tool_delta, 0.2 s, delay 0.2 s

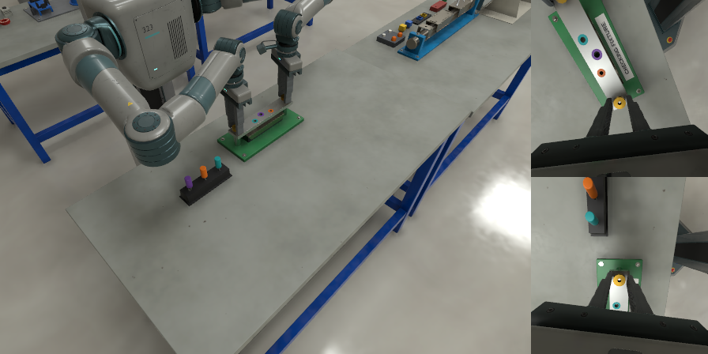R -99 750 872, 0 100 0, -61 0 79, 34. L 64 750 1035, 0 100 0, -44 0 90, 33. Base. Camera 843, 0 75 66, 100 0 0

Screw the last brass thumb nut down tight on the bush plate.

R500500500500499576485 L500500500500500576486 B500500500
